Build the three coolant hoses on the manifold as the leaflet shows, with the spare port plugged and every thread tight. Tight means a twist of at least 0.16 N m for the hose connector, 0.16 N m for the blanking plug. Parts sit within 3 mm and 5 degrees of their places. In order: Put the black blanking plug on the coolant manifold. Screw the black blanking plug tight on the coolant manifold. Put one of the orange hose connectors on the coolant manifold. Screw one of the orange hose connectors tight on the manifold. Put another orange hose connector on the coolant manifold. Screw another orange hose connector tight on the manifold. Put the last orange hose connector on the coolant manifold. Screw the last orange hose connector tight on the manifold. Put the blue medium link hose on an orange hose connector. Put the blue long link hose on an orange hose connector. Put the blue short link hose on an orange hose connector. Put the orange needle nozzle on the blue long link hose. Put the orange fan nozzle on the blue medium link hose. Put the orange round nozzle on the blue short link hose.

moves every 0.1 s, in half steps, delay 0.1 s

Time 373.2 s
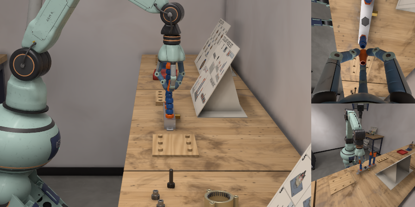C515 R514597686500600500592500461019t500483646i515509646m484509646e436501702

R497510514501498503500
R500512509
R501516503
R498516499
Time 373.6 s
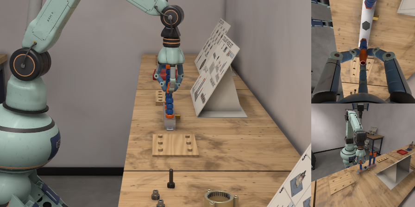C515 R514600689498600501592502461019t500483646i515509646m484509646e437502703

R498516499
R500516500
R500516500
R500518500
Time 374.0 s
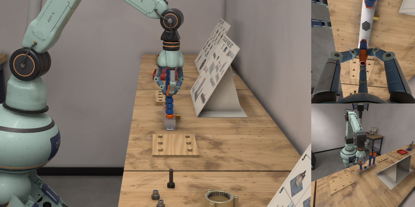C515 R514602688499600501592501461019t500483646i515509645m484508646e438502702

R500522500
R500524500
R500522500i481486488m523489487
hold
